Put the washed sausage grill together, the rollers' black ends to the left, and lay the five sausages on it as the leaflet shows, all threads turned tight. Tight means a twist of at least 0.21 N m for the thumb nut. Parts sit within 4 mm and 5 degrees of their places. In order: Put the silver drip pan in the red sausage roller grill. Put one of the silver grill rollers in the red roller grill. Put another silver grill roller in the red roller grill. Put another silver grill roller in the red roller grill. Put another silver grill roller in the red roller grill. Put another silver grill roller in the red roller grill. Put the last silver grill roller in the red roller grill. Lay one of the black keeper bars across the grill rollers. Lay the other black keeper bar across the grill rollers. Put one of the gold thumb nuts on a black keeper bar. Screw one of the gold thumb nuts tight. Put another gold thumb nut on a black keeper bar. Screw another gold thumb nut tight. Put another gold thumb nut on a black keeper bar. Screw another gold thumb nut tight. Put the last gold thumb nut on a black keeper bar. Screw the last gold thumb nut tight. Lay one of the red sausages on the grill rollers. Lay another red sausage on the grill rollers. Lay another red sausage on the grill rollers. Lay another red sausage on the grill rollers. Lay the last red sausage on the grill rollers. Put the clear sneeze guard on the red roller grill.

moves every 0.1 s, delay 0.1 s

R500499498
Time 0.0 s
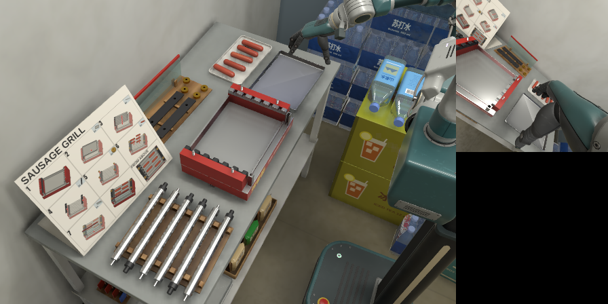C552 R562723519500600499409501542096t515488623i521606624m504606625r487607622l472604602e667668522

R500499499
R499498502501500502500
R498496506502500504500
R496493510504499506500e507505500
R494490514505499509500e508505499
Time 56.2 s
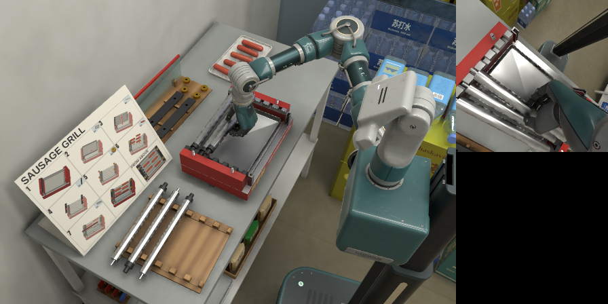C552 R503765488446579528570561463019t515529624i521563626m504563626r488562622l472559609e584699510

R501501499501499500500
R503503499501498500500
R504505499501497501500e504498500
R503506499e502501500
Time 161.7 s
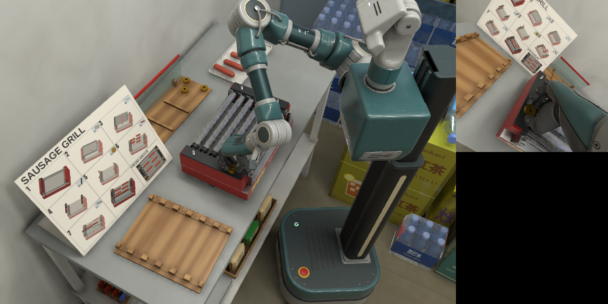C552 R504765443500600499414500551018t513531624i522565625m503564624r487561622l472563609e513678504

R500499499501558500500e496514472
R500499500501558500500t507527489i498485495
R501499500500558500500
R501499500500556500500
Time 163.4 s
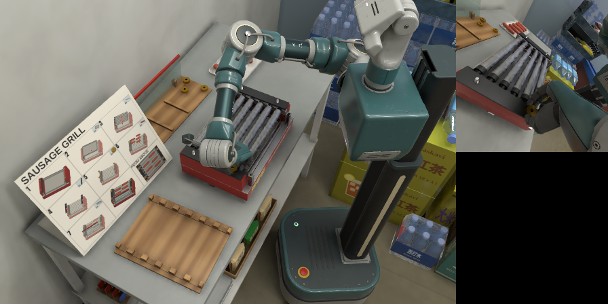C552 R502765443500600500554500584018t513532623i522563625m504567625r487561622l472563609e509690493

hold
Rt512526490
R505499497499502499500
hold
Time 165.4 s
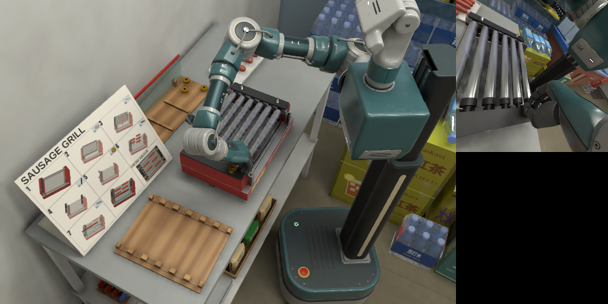C552 R504764444500600501588500548011t529545618i521571625m504571625r488569621l472573610e509692499

Rt482459506
Rt486480501r500502500
Rt497503500
Rt502512500
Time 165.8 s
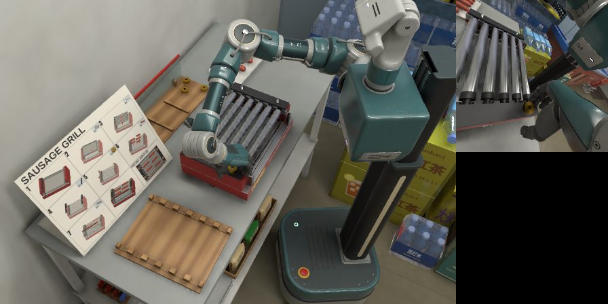C552 R503765442500600500587500549051t511508624i521573625m504573625r487573622l473575610e508692498

Rt504512500
Rm500499500
hold
hold
hold
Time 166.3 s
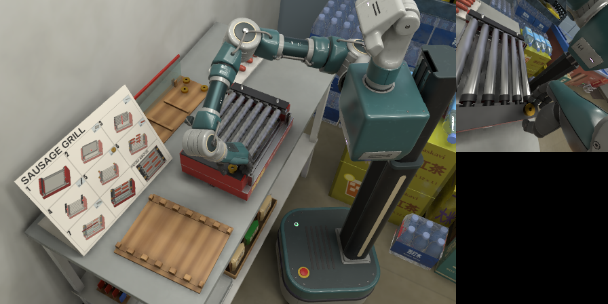C552 R503765443500600500587500549037t515521624i521573625m504573625r487573622l473575610e509692499

hold
R501500500
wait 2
R501496499
R501490500m500501500l500501500
R500484505
R498482513499499500500
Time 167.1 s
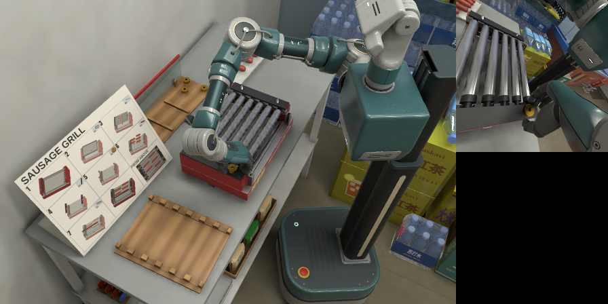C552 R503763443500600500587500549037t515521624i521573625m504573625r487573622l473575610e509691500

R494486529499497499500
R491492544500495500500e505492534
R489500556500494500500e507494541
R488502562501494500500
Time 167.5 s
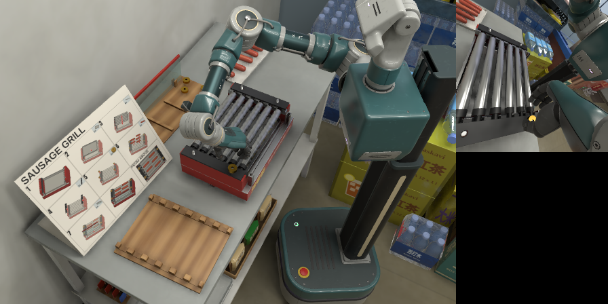C552 R500758456500600499585500553038t515521624i521573625m504573625r487573622l473576610e511687514

R487504564501494500500
R487504564501493500500
R487504564501493500500
R487503564501493500500e517501540
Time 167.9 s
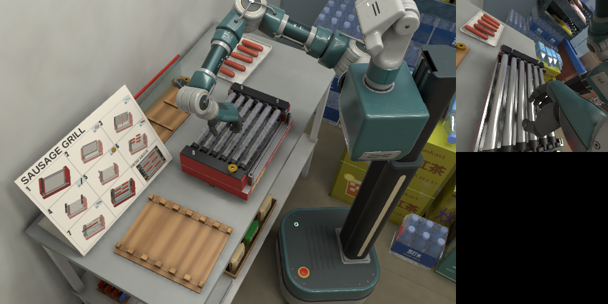C552 R495759479500600499581500559038t515521624i521573625m504573625r487573622l473576610e515687528

R487503564501493500500e518501537
R487504563501494500500e519502535
R487505563501494500500e519505532
R487507562501494501500e518507529
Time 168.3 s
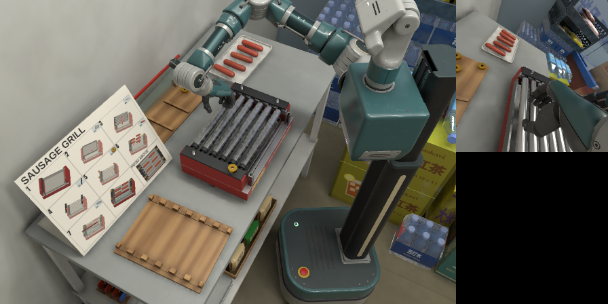C552 R489761505501600499575500567038t515521624i521573625m504573625r487573622l473576610e522688544

R488512560501494501500e517508526
R488518557501494501500
R489524555501494500500
R489528553501494500500
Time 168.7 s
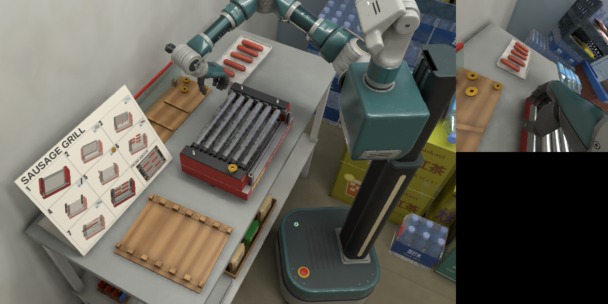C552 R484766529500600499569500573038t515521624i521573625m504573625r487573622l473576610e529691555

R489530550501494501500
R490529546501495501500
R493522535501496501500
R496514523
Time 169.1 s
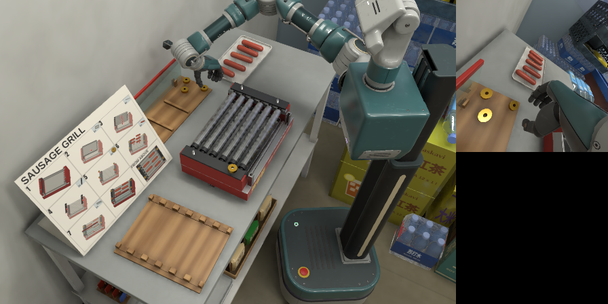C552 R479777550501600499563500578038t515521624i521573625m504573625r487573622l473576610e532697560

R498506510
hold
R500500499
hold
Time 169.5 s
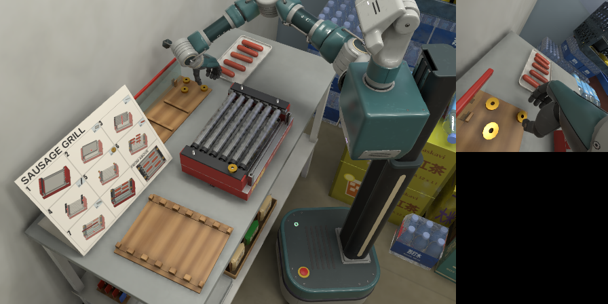C552 R478781556500600500561500579038t515521624i521573625m504573625r487573622l473576610e533699561

hold
R500502497
R500505496
R500512495
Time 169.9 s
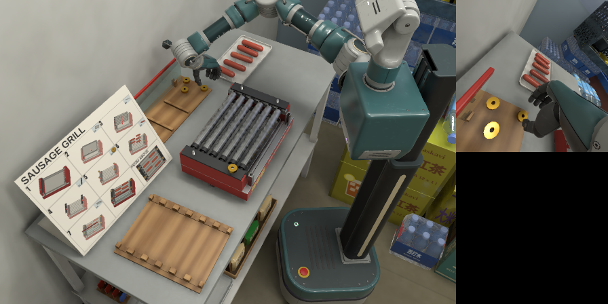C552 R477782556500600500562500579038t515521624i521573625m504573625r487573622l473576610e533699561

R500517495
R500519496500499500500
R500516498
R501510499
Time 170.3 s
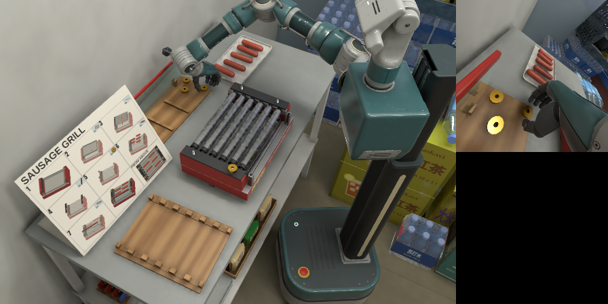C552 R477789554501600500561500579038t515521624i521573625m504573625r487573622l473576610e531702559

R501506499e500510501
hold
hold
hold
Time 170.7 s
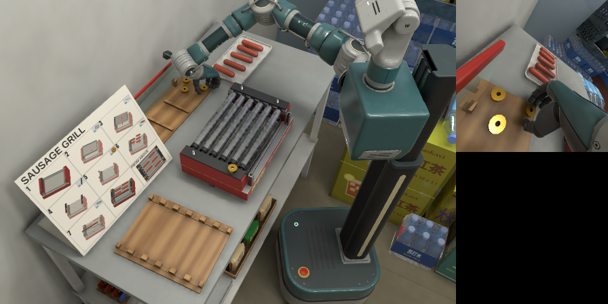C552 R477791554500600500561500579038t515521624i521573625m504573625r487573622l473576610e530706559

R501499499t500505500i500495500m500495500r500494500l500496500
Rt500511500i500490500m500490500r500489500l500491500
Ri500489500m500489500r500492500l500490500
Rt501504499i500499500m501500500l500495500
Rt501509497i499497498m501500499r500499500l500497500
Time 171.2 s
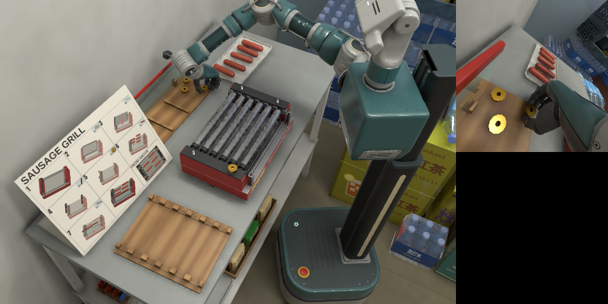C552 R477791554500600500561500579022t514528624i521566625m504565625r487565622l473568610e530705559

Rt502517494i499493497m500499498
Ri499491497
Ri500489497m500496499r500499500
hold
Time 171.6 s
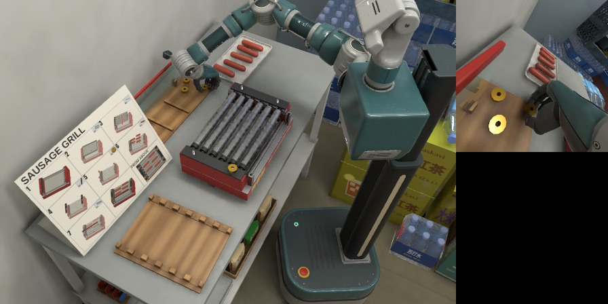C552 R477791554500600500561500579020t515532623i521567625m504566624r487564622l473565610e530705559

hold
Rt501514496m500496499r500499500l500499500
Ri499488497
R501498499
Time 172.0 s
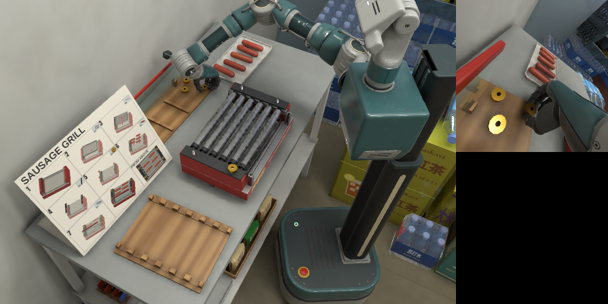C552 R477791554500600500561500579020t515532623i522567625m504566625r487563622l473565610e530705559

hold
hold
Rt502515496m500495499r500499500l500499500
hold
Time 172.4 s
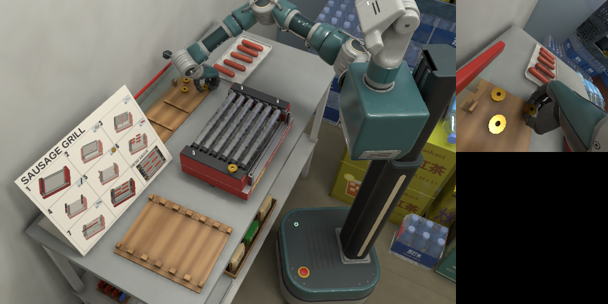C552 R477791554500600500561500579020t514531623i521566625m504565625r488562622l473564610e530705559

hold
R501494499
R501488498
R498478494500495500500
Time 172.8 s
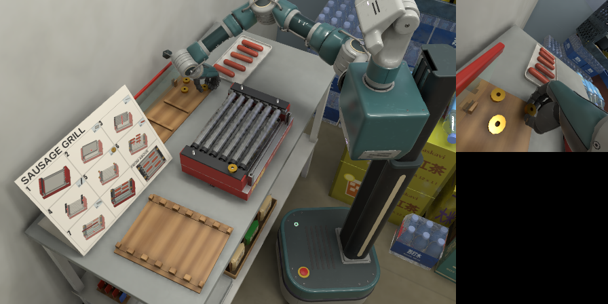C552 R477790554500600500561500579019t514531624i521566625m504565625r488561622l473563610e531705560

R495471487500488500500
R489470473500475500500
R484473460500463500500
R480479451500454500500
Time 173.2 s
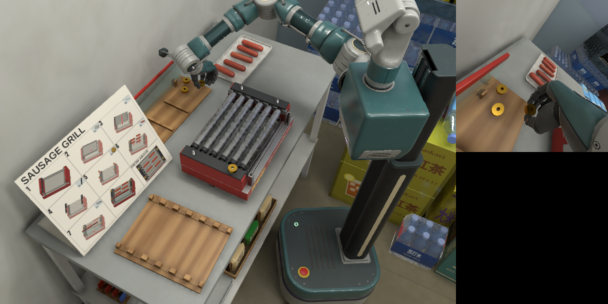C552 R473778545500600500533500594019t514531624i521566625m504565625r488561622l473563610e531698559

R479482447500450501500e494483489
R481485446500448501500
R484484445500448500500
R489484445500448500500t501516495i499488497m501495498r500499500
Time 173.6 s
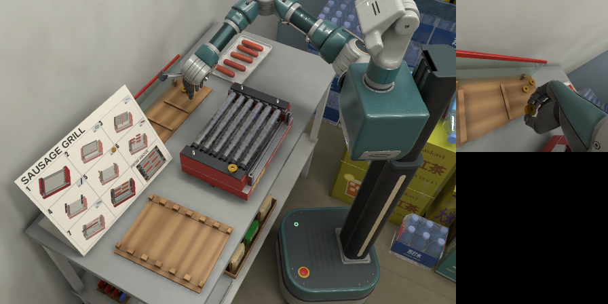C552 R466773526500600500472500596019t514531624i521566625m504565625r488561622l473563610e529693556

R492484444499448501500
R496485444499448501500e505492503
R500485445499448501500e506490503
R504485444500448500500e505493503
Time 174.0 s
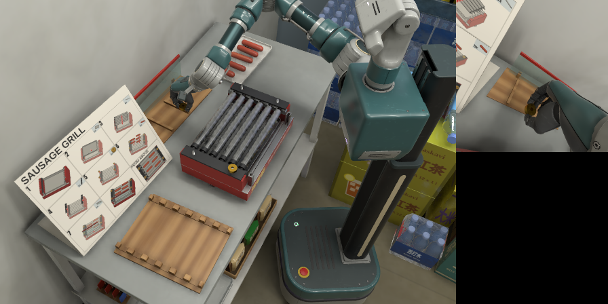C552 R463767504501600500415500553019t514531624i521566625m504565625r488560622l473563610e530689555

R508484444499448500500e505496504
R512484443499447500500e503497502
R514484444499448501500e500495498
R516486445499450500500
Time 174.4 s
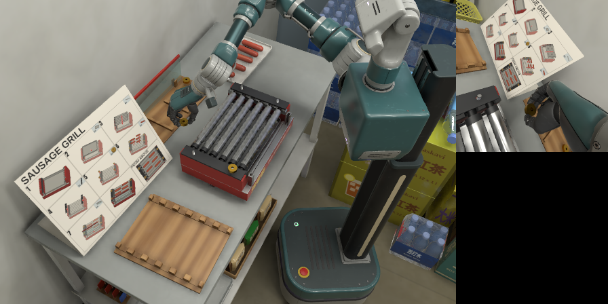C552 R466761482501600501402501482019t514531624i521566625m504565625r488560622l473563610e531686555

R516488449499453500500
R513492460498464500500
R509496473498476500500
R505498487498488500500
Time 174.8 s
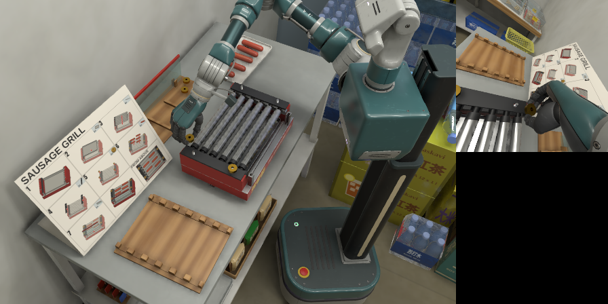C552 R472757464500600501427500431019t514531624i521566625m504565625r488560622l473563610e528685551

R503499495499496500500
hold
hold
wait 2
R501500499
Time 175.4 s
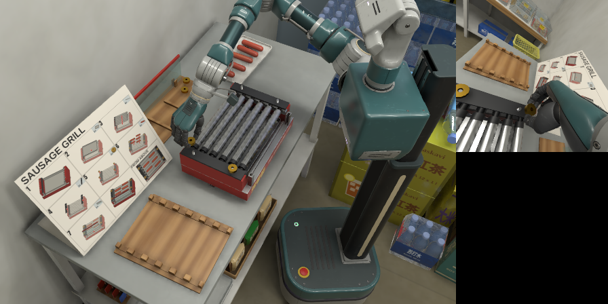C552 R473757462500600499432500427019t514531624i521566625m504565625r488560622l473563610e527686551

R501501499
hold
hold
hold
R506504493
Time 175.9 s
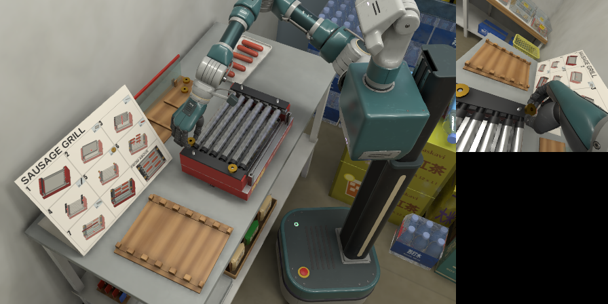C552 R473757462500600499432500427019t514531624i521566625m504565625r488560622l473563610e527686551

R510508488501500500500
R509510489e495499493
R503507495e497499495
R500505499
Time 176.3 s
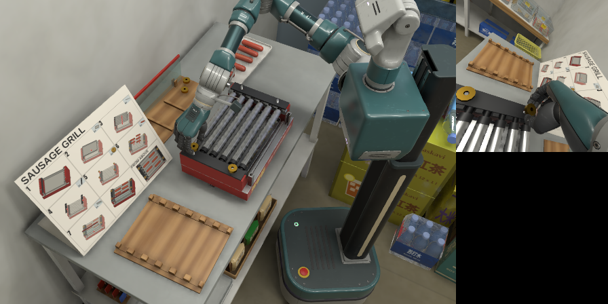C552 R475760459500600500432500427019t514531624i521566625m504565625r488560622l473563610e526686549

R499505500
R498505499
R498504499
R499504499
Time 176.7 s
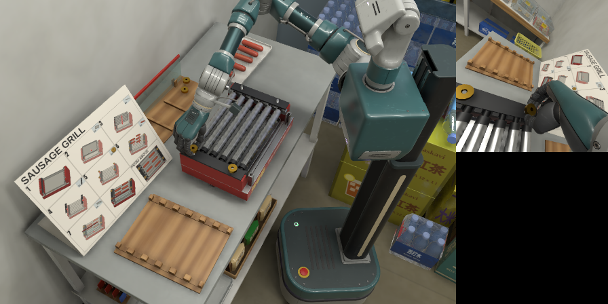C552 R474763459500600500432500427019t514531624i521566625m504565625r488560622l473563610e525687548

R501504499
hold
hold
R501500499
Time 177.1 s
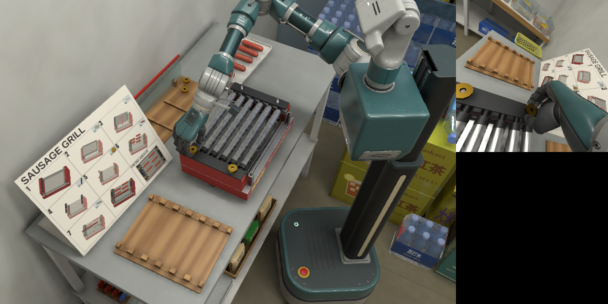C552 R474764459500600500432500427019t514531624i521566625m504565625r488560622l473563610e525688548

hold
hold
R501500499
R501501499500502500500
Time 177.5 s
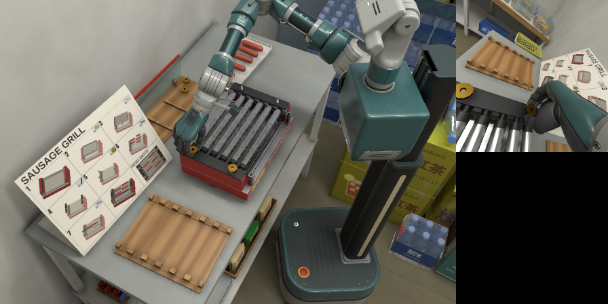C552 R474764459500600500432500427019t514531624i521566625m504565625r488560622l473563610e525688548

R502502499500511500500
R502502499501523500500
R501502498501536500500e491503489
R501501498500546500500
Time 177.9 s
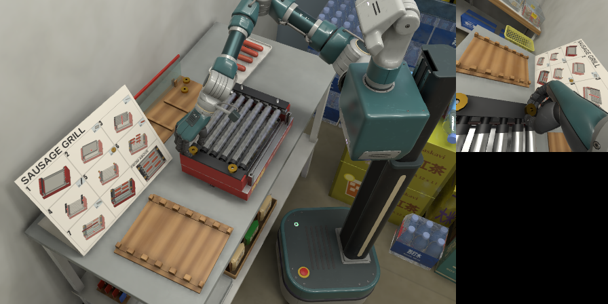C552 R474764459500600501414501449019t514531624i521566625m504565625r488560622l473563610e523687545

R501501498500553500500
R500501498500557500500t503516496m500494498
R500501498500558500500e479497450
R500501499501559500500
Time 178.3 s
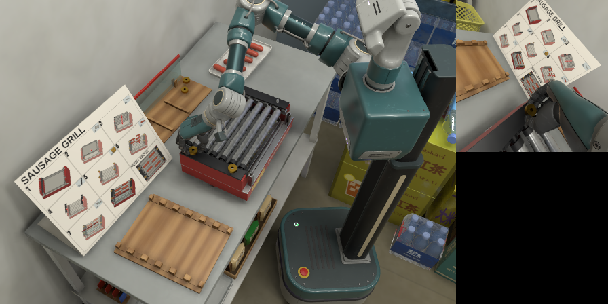C552 R474765458500600499402500522019t513530624i521565625m504564624r488560622l473563610e515688531

R501500499501559499500
R501500499501560499500t503518494i500490497m500496498
R501500499500559499500
R501500499501559500500e492513461
